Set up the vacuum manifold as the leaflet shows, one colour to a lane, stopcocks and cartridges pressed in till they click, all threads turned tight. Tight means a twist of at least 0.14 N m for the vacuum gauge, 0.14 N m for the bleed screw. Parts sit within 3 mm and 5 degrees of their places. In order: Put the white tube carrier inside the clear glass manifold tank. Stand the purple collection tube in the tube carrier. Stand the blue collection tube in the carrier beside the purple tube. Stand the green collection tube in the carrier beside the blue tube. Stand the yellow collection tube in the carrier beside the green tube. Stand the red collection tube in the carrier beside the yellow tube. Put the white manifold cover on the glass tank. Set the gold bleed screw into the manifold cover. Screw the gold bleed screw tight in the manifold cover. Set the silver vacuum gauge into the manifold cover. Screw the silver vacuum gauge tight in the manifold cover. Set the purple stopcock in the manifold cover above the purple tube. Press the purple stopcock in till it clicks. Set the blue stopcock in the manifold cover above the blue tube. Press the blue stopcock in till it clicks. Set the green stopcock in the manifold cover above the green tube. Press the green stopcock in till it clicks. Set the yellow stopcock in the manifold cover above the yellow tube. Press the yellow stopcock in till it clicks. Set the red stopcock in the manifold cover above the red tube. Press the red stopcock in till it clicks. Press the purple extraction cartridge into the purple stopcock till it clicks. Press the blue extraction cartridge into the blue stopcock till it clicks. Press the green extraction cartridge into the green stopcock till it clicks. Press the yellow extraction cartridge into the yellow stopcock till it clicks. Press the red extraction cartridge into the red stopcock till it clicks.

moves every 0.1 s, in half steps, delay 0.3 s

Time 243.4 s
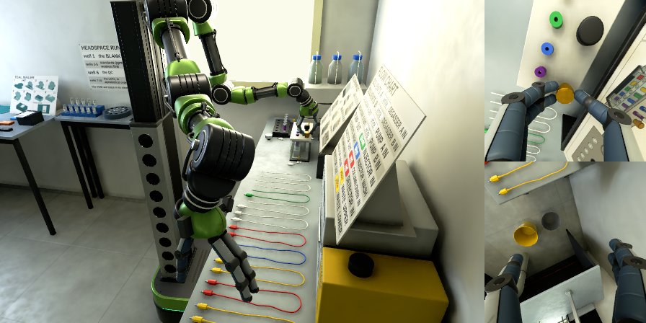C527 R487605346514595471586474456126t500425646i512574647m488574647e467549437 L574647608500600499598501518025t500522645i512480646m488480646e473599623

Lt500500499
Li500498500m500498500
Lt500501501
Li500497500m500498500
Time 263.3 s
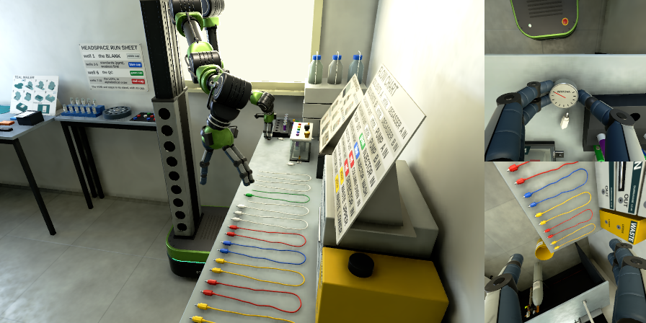C527 R487605430514595471586474456126t500425646i512574647m488574647e467549521 L532679675500600500530500595032t500525645i512475646m488475646e459601708

L500484500
L501464497500498500500
L510432493502496499500
L522404490502490499500
L539382484500486500500
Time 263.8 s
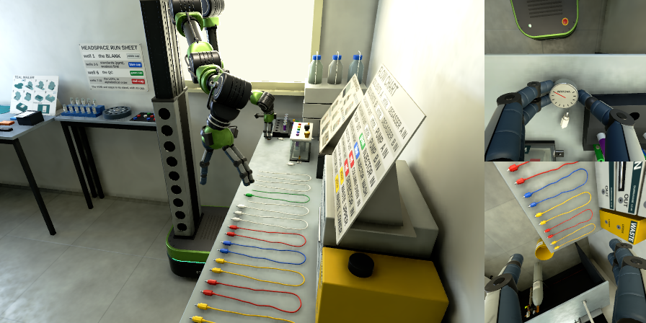C527 R487605430514595471586474456126t500425646i512574647m488574647e467549521 L532677674500600500530500595032t500525645i512475647m488475646e459601708

L555370477497482499500
L574374470494480496500
L591386463492480493500
L610410456490478489500
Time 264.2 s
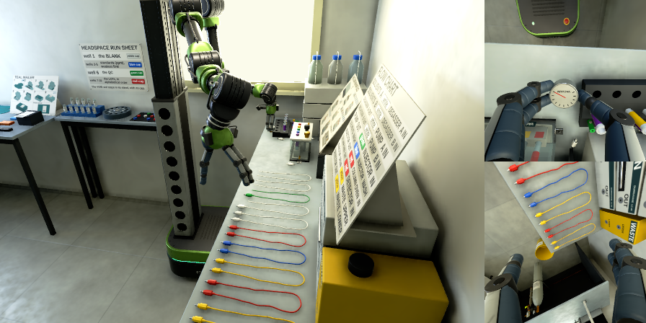C527 R486605430514595471586474456126t500425646i512574647m488574647e467549521 L537660672501600500524500597032t500525645i512475647m488475646e462600706

L622434450491476491500
L634456447495474494500
L639470447497472499500
L632482448500468504500
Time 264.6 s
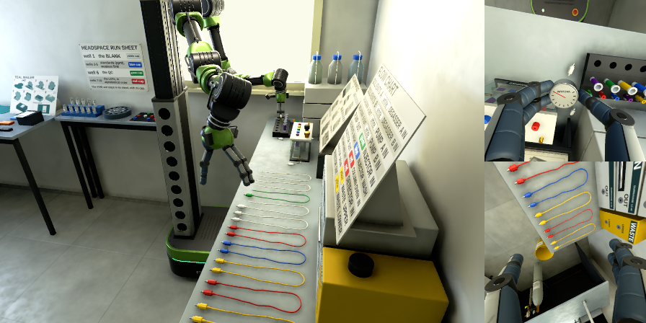C527 R487605430514595471586474456126t500425646i512574647m488574647e467549521 L554645665506600496512504599032t500525645i512475647m488475646e476597697

L618488450502464508500
L591496454504460509500
L562500458504460509500
L532502470503464507500
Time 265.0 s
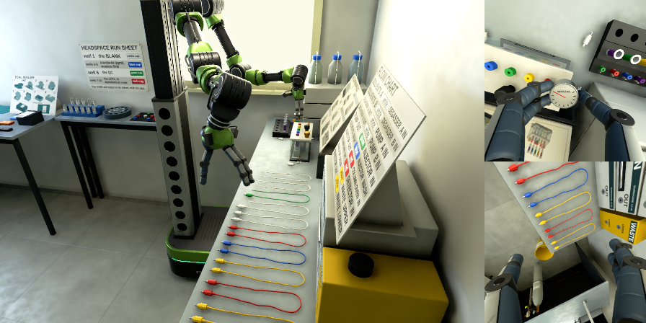C527 R487605430514595471586474456126t500425646i512574647m488574647e467549522 L575642657505600496495504600032t500525645i512475647m488475646e499586685

L514502483503472503500
L504502494503478501500
L499502498502486499500
hold
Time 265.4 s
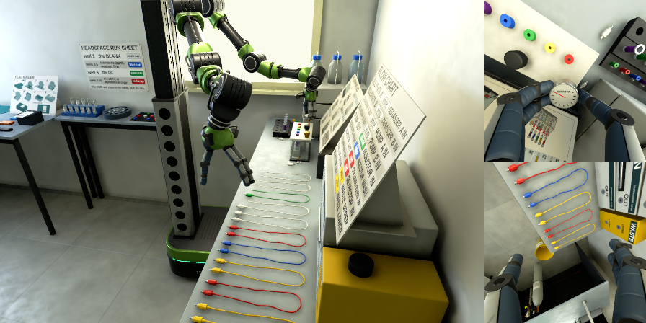C527 R487606430514595471586474456126t500425646i512574647m488574647e467549522 L584642651501600499475501597032t500525645i512475647m488475646e513572677

L496500502500496500500
hold
hold
hold
